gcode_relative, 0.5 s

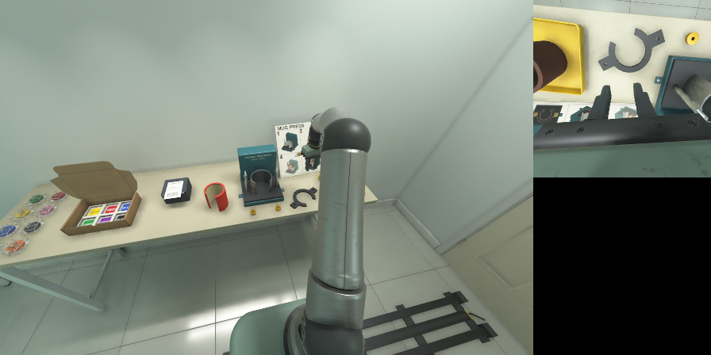R 625 -207 190, 0 -1 -100, -16 99 -1, 33. Base. Head -11 43. Camera 14 133 743, 72 -14 -68, -20 -98 0

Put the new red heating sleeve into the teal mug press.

G91 G1 X2.7 Y141.8 Z22.2 A0.1 B-0.1 C-5.3 S33.1
